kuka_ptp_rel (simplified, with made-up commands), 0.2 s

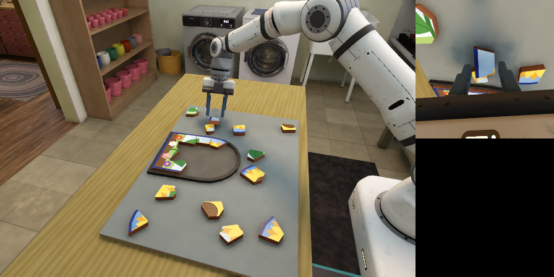R joints 33 50 71 19 71 36, 624 -267 55, 2 34 -94, -97 -21 -9, 43. Torso joints 492. Camera 423 511 539, 23 -77 -60, -96 -28 -1

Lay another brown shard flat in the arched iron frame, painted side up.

PTP_REL {A1 0.42, A2 0.52, A3 -0.59, A4 0.29, A5 0.28, A6 -0.23}
